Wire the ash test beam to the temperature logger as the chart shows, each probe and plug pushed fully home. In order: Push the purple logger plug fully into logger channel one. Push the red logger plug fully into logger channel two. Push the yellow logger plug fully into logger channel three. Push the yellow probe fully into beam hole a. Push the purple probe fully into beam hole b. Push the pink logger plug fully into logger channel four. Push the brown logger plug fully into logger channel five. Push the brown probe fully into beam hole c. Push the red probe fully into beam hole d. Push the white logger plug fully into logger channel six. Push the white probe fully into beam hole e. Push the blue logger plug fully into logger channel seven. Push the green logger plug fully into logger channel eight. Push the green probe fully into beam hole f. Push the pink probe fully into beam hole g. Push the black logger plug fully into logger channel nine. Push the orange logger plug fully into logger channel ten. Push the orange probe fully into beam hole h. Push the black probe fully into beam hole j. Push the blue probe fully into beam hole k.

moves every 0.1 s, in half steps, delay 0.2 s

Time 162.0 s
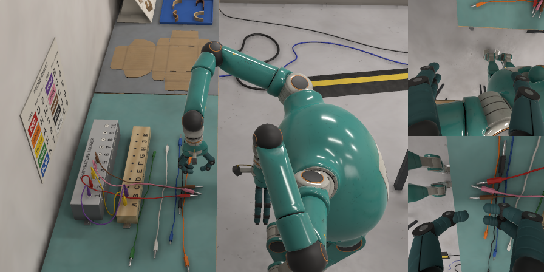C543 R496840565508600499400508496023t500479630i512520631m488519631e509761636 L540773480500600501505499600126t500575645i512426647m488426647e560752419

hold
hold
hold
R500522500500498498500
R500546500500496498500
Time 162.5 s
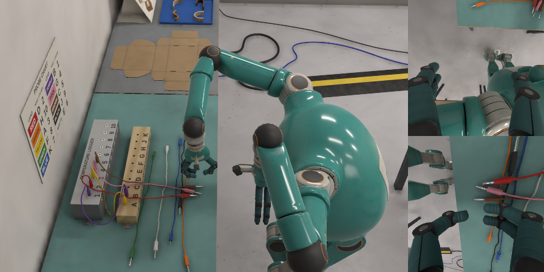C543 R497841565508600500400508495023t500479630i512520631m488519631e508762635 L540773481500600501505499600126t500575645i512426647m488426647e560752419

R500560500e491528487
R500562500500498500500
R501550502
R503534505
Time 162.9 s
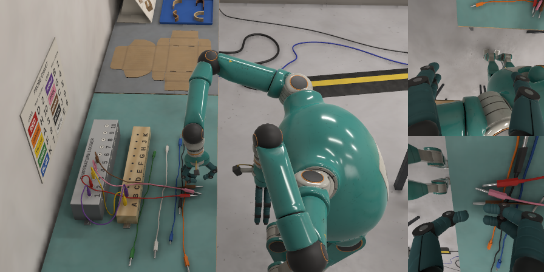C543 R497851565509600501401509494023t500479630i512520631m488519631e506768633 L540773481500600501505499600126t500575645i512426647m488426647e560752419

R502518517
R505508530
R506502543
R507500547
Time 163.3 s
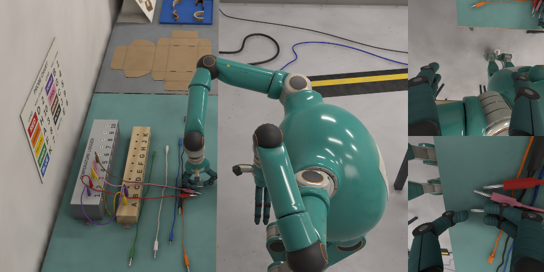C543 R498857567509600501401509493023t500479630i512520630m488519631e507771635 L540773480500600501505499600126t500575645i512426647m488426647e560752419

R507496532i500499500
R505490514
R502484500
R500480498
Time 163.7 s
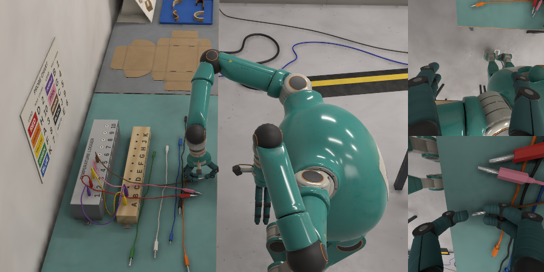C543 R499857575509600501401509493023t500479630i512519630m488519631e510770642 L540773481500600501505499600126t500575645i512426647m488426647e560752419

R500478498500504500500
R500476500501512502500
R498472500503526505500e504476499
R496470499503538505500e506470499
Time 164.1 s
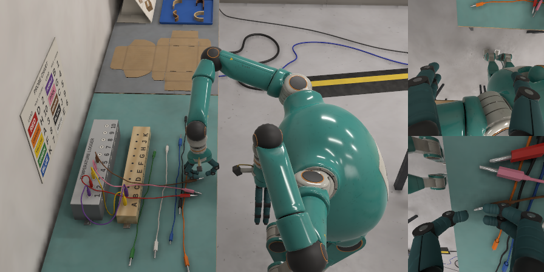C543 R500853575509600501400509495023t500479630i512519630m488519631e510767643 L540773481500600501505499600126t500575645i512426647m488426647e560752419

R492476498503552505500
R488480499502562507500
R486488499503566505500
R482490498503566505500
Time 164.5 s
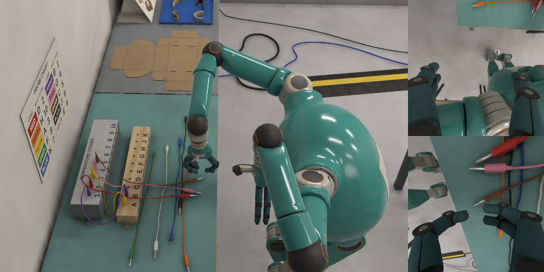C543 R498847575505600501404505528023t500479630i512519630m488519631e511762643 L540773481500600501505499600126t500575645i512426647m488426647e560752419

R482492498503568505500e500486492
R482492500501568504500e501486494
R482492498501568504500e501488496
R482494500501566504500e501490496
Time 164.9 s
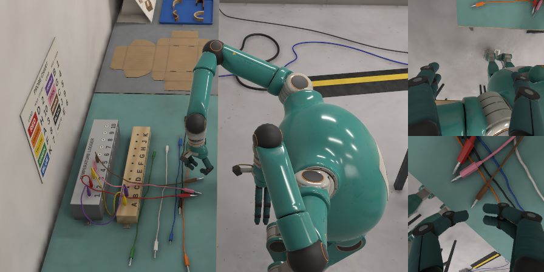C543 R494845574502600501430501571023t500479630i512519630m488519631e512759641 L540773481500600501505499600126t500575645i512426647m488426647e560752419

R482494498500564502500e501490496
R482496498500560502500
R488502499500548500500
R494502501498534500500
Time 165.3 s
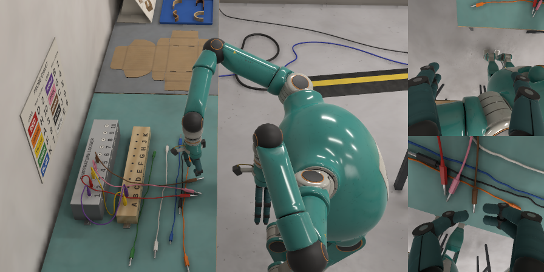C543 R490843574500600500472500596023t500479630i512519630m488519631e511758640 L540773481500600501505499600126t500575645i512426647m488426647e560752419

R498502500498518500500
R500500500500506500500
R500500500
hold
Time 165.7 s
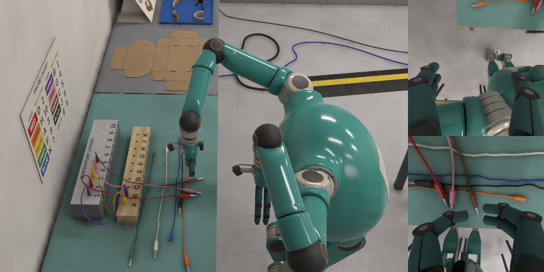C543 R489844574500600499493501600023t500479630i512519630m488519631e511758640 L540773481500600501505499600126t500575645i512426647m488426647e560752419

hold
R497524495500484500500
R496548491500470500500
R496562491500470500500
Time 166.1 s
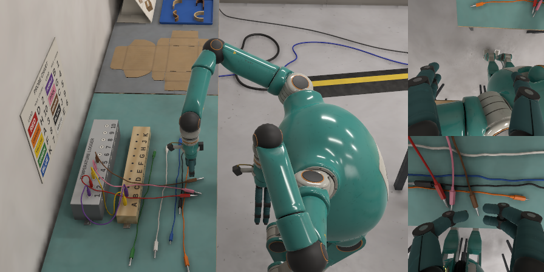C543 R489845574500600500489500599023t500479630i512519630m488519631e511759640 L540773481500600501505499600126t500575645i512426647m488426647e560752419

R496560493500478500500
R499548496500488500500
R500530498
R500514500
